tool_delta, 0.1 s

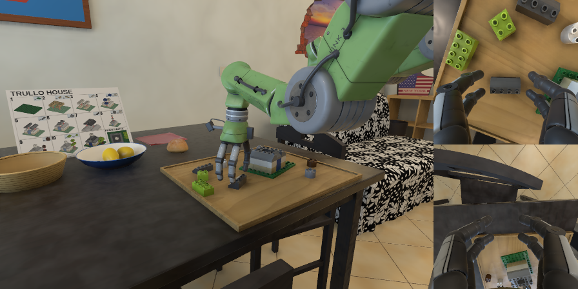R 387 151 999, 0 100 0, 54 0 -84, 45, tips 18 -31 147, 18 30 147, -18 30 147, -18 -30 146. L 46 257 665, -5 100 2, 45 0 89, 76, tips 19 46 147, 18 -46 147, -18 -46 147, -18 47 146. Base. Camera 303, 0 26 97, 100 1 0

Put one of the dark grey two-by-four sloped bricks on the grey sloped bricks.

R500500500500500500499t500500500i500500500m500500500r500500500 L499501512500500500501i500500500m500500500r500500500
